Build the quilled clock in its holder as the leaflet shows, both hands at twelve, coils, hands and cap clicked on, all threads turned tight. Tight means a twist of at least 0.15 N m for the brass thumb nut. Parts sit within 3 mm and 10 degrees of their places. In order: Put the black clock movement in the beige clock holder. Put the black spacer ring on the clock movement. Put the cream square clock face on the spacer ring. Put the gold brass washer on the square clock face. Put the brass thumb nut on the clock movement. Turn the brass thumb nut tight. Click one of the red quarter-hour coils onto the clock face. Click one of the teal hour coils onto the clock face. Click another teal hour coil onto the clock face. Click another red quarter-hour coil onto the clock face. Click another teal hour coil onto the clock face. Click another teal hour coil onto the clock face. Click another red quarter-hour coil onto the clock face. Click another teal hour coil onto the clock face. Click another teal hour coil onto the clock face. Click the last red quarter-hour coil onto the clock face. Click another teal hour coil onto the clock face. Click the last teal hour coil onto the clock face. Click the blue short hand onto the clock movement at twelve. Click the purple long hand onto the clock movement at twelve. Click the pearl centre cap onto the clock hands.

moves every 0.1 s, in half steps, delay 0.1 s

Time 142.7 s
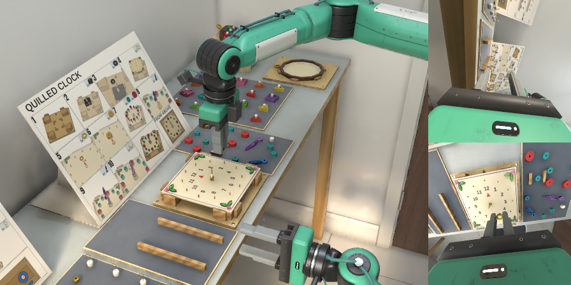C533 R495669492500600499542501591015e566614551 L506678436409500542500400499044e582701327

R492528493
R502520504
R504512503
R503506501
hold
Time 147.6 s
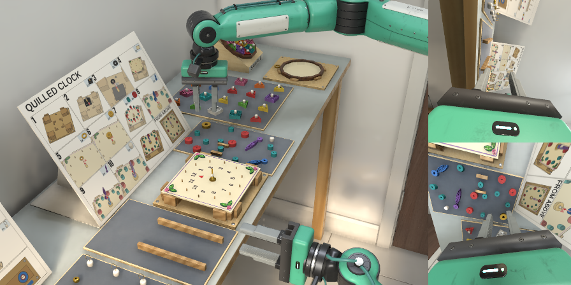C533 R488673550499600499400499490032e581615567 L506678436409500542500400499044e582701327

R499536538500422500500
R499540516502434499500
R500536504501454502500
R502526499501472502500
R503514501
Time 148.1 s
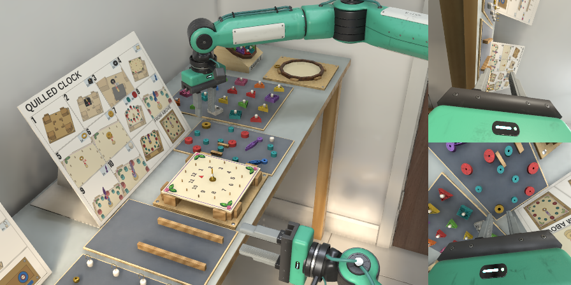C533 R487683558499600498423498436032e581621567 L506678436409500542500400499044e582701327

R502508499
R502504499500500500500
hold
hold
hold
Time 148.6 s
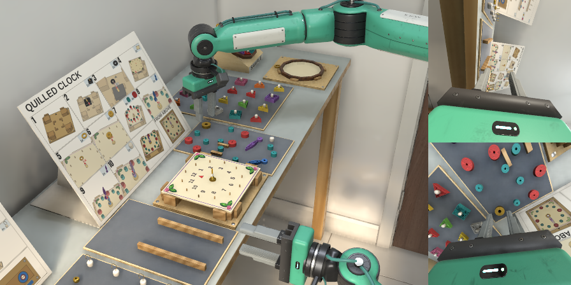C533 R487685558499600499425499434032e581622567 L506678436409500542500400499044e582701327

hold
R504502494500502500500
R506510490500504500500
R506520495
R504524498e498508496
R502520499
R501514497
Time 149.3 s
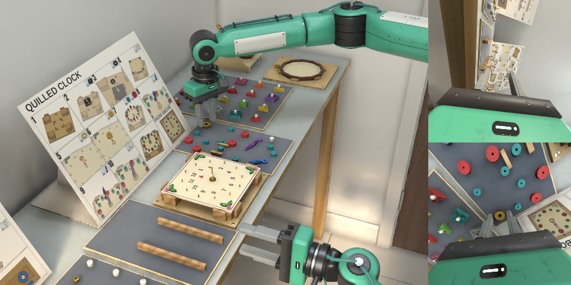C533 R488689557499600499424499435032e581624567 L506678436409500542500400499044e582701327

hold
R502502499
R503500501500500500468
hold
R502498499
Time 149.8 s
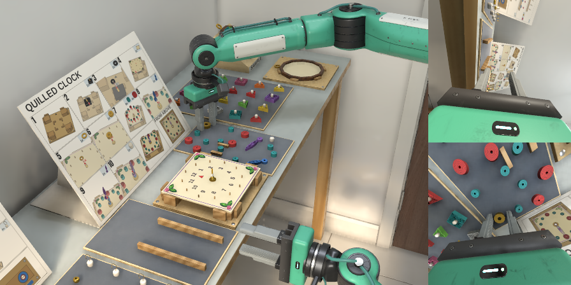C533 R488691557499600499424499435024e581624566 L506678436409500542500400499044e582701327

hold
hold
hold
R502478499
R502456499
R502438495501494502500
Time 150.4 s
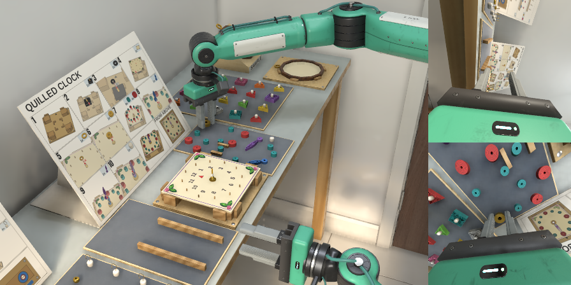C533 R488687557499600499424499435024e581622567 L506678436409500542500400499044e582701327

R504424485500488500500
R504418462500478500500e495458498
R505422437500466500500
R507448411500460500500
R508478395500460500500
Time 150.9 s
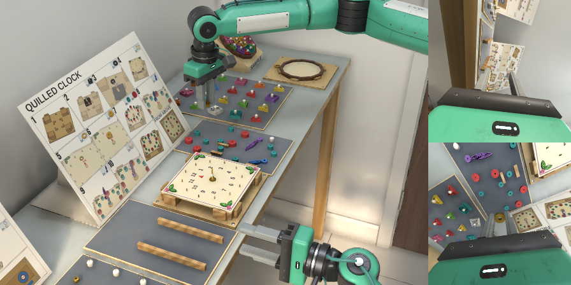C533 R489668544499600499443498418024e581613566 L506678436409500542500400499044e582701327

R510494390502458499500e472496476
R509498388499458498500e473496473
R509498388499458498500e471500470
R509500388500458500500e467500465
R507498389500458500500
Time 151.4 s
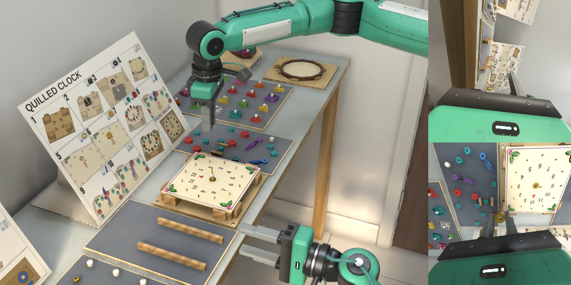C533 R491668513500600500480499402024e573612559 L506678436409500542500400499044e582701327

R508500391500458500500
R508510404500460500500
R506518423500462500500
R505524460498470501500
R503526487498478501500
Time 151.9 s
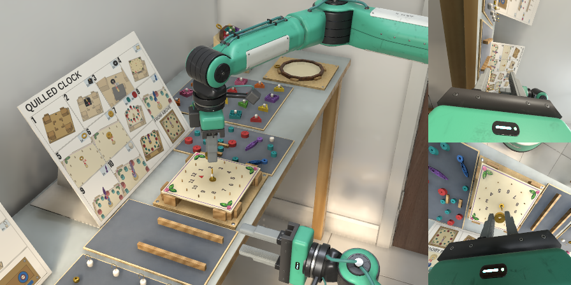C533 R493671490500600500517500401024e565615549 L506678436409500542500400499044e582701327

R503520501500488500500
R504512503
R503504501
R503502501
hold
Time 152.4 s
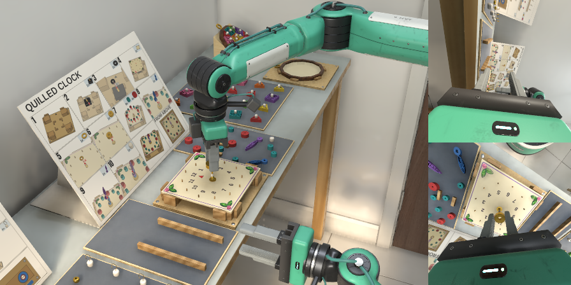C533 R493675490500600500522500402024e565617549 L506678436409500542500400499044e582701327

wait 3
R503500501
R503504501e500496500
R503514501
R503518501
R503520501
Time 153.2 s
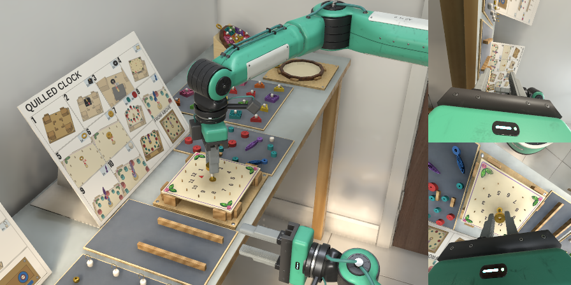C533 R493678490500600500522500402024e565618549 L506678436409500542500400499044e582701327

R503518501
R502516499
R502512499
R503508501
R503506501
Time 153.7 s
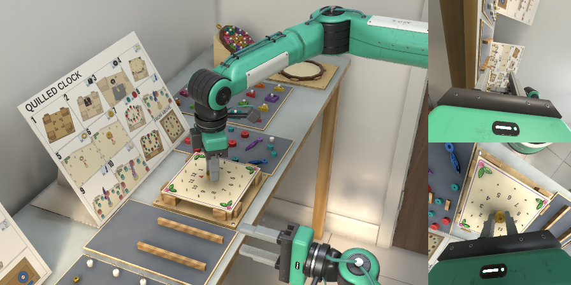C533 R493682490500600500522500402024e565620549 L506678436409500542500400499044e582701327

hold
hold
R503498501
hold
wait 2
R502498499500526500500
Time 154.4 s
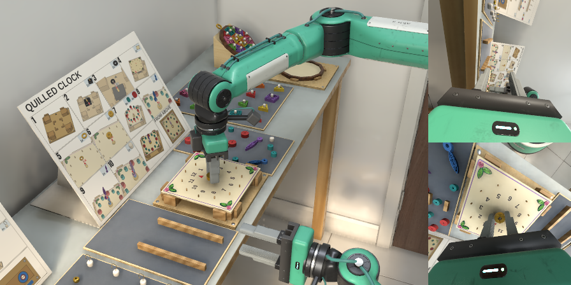C533 R493683490500600499522499402024e565621549 L506678436409500542500400499044e582701327

R502498499500558500500
R502498499500584500500e498502496
R503498501500602500500
R503498501501610502500e496500496
R502498499503612501500
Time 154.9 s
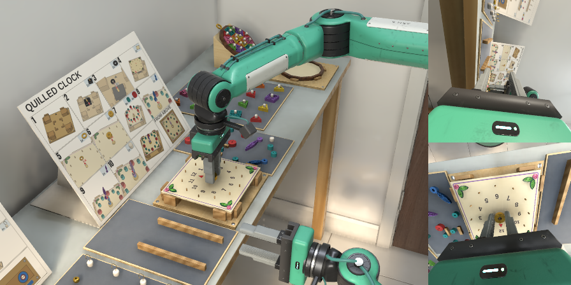C533 R493683489500600499444499417024e565621549 L506678436409500542500400499044e582700327

R501498502502612499500
R501498502500612500500e499500498
R503498501500610500500
R503498501500612500500
R504498503500612500500e499506498
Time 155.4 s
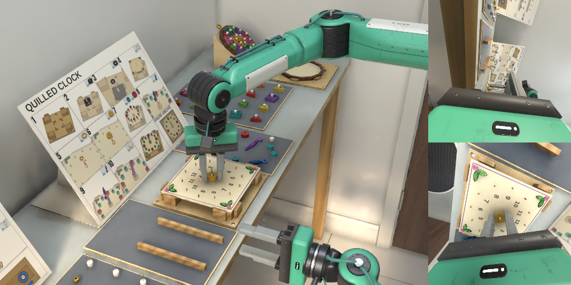C533 R492683489500600499401500511024e565623549 L506678436409500542500400499044e582701327

R504498503500610500500
R504498503502612499500e498502496
R504498503502612499500
R504498503500612500500e499504498
R504498503500612500500
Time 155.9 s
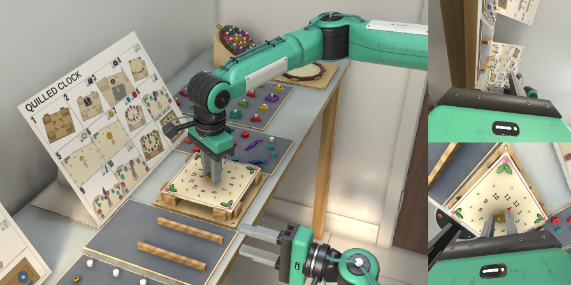C533 R492683489500600500462500593024e565623549 L506678436409500542500400499044e582701327

R504498503500612500500e499504498
R505500502500612500500
R505498502500612500500e500502500
R504498500500612500500
R504498500500610500500
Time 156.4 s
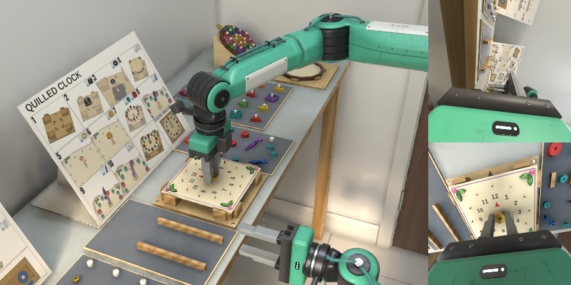C533 R492683490500600500564500577024e565624549 L506678436409500542500400499044e582701327

R504498500500610500500e502510499
R504500500500612500500
R504500500500610500500e499504498
R504498500501610502500
R504498498501606502500
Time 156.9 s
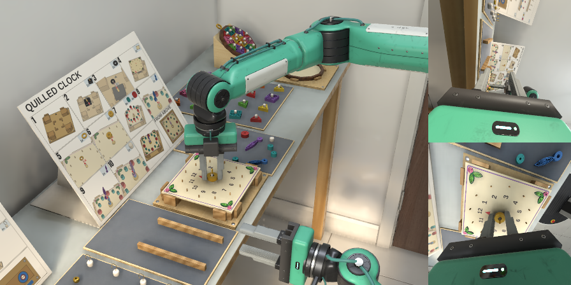C533 R493683490500600500598500481024e566626549 L506678436409500542500400499044e582701327

R504498498500576500500
R502500499498540501510
R503498501498518501509
R503498501e496494497
hold
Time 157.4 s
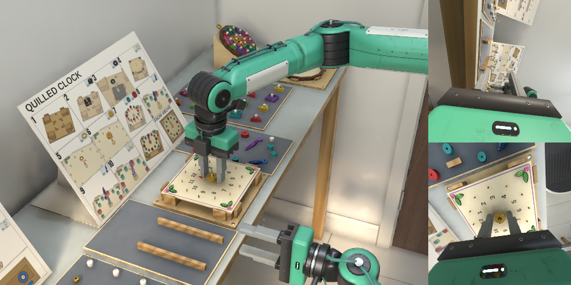C533 R493683490500600499583499445033e566627549 L506678436409500542500400499044e582701327

R503498501501494502500
R503498501500472500500
R501498502500446500500
R500498500500420500500
R502498499500402500500e496492497
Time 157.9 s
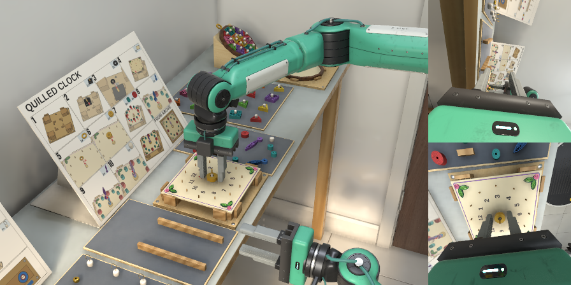C533 R493683490500600499598500481033e566627549 L506678436409500542500400499044e582701327

R502498499500394500500
R501498502500390500500
R501498502500390500500e496492497
R502498499500392500500
R502496499500392500500
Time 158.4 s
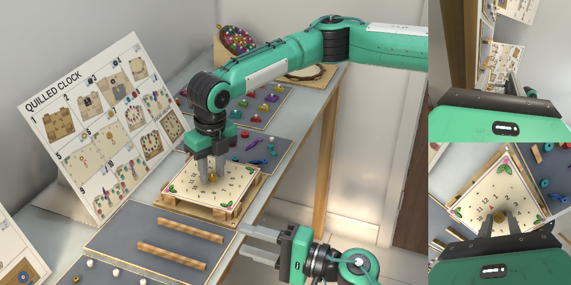C533 R492683490500600500566500575033e565625549 L506678436409500542500400499044e582701327

R502498499500392500500e496494496
R502498499500392500500
R502498499500392500500
R502498499500392500500e496496496
R502498499500392500500
